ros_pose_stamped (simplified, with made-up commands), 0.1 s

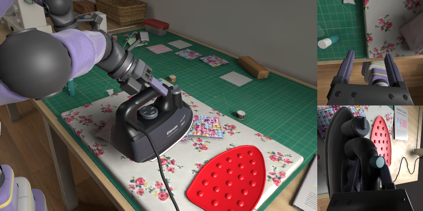R 467 -132 219, 72 -15 -67, 43 -66 61, 30. L 330 169 195, 25 4 -97, 14 -99 0, 54. Camera 260 -617 530, 34 77 -55, 93 -37 5
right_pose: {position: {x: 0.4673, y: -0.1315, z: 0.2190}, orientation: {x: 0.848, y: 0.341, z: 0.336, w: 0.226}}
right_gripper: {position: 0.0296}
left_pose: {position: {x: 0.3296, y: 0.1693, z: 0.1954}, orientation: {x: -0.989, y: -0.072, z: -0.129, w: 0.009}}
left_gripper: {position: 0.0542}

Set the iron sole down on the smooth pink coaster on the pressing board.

right_pose: {position: {x: 0.4351, y: -0.0889, z: 0.2204}, orientation: {x: 0.848, y: 0.343, z: 0.337, w: 0.225}}
right_gripper: {position: 0.0000}
left_pose: {position: {x: 0.3294, y: 0.1694, z: 0.1954}, orientation: {x: -0.989, y: -0.072, z: -0.129, w: 0.009}}
